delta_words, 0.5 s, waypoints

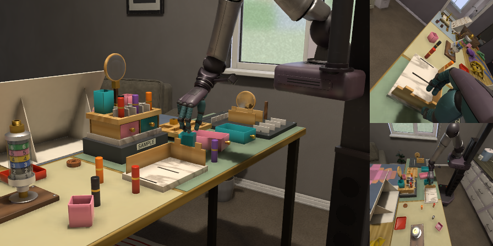R 27 336 1291, -7 100 -4, -65 -7 -75, 32, tips 15 23 124, 23 70 126, 5 70 125, -10 41 61, -21 39 55. Base. Camera 452, 0 24 97, 100 -1 0

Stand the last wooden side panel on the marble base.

R right 47 up 38 away 109 cw 35 tipright 1 open 1t500499500i500499500m500500500r500499505l500500503 B500500500
